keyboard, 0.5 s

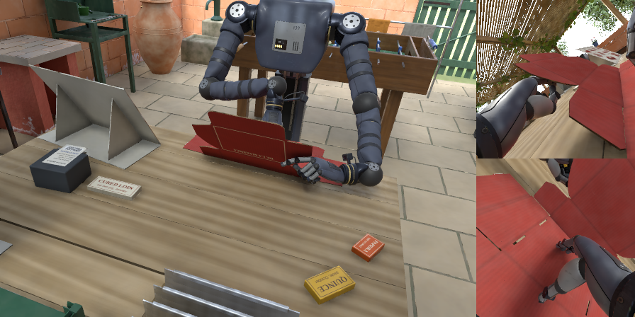R 161 620 1105, 1 100 8, -13 8 -99, 96, tips 15 -12 123, 21 106 124, 4 107 125, -13 107 122, -28 104 102. L 200 588 852, -80 60 -6, 60 80 5, 0, tips 33 -78 94, 28 -110 121, 6 -41 64, -9 -37 59, -22 -38 55. Base. Camera 1422, 3 52 85, 100 -5 0

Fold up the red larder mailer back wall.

R> r3 x1 thumb 0 8 1 index 0 -3 1 middle -1 -2 -1 ring 0 -4 0 little 0 -3 2 L> a2 f4 s6 q2
